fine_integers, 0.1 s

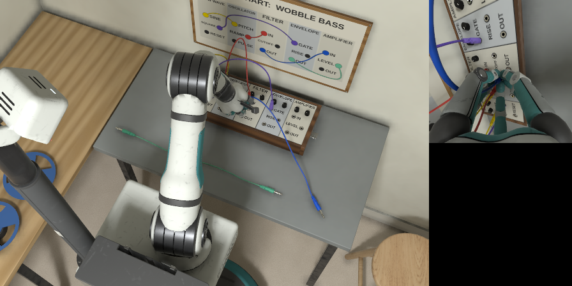R 616 69 917, 36 -20 -91, -34 88 -32, 10, tips 0 -14 147, 10 -3 149, 8 11 148, -7 10 148, -14 -4 148. Base. Camera -238 -257 2347, 43 22 -88, 41 -91 -3
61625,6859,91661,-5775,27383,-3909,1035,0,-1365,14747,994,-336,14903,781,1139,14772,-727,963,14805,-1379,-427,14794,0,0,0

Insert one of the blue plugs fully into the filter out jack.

61653,6852,91572,-5776,27385,-3907,901,0,1335,12947,-2406,764,11803,-1319,-1861,11973,1273,-1737,12005,2221,673,11894,6,2,-2
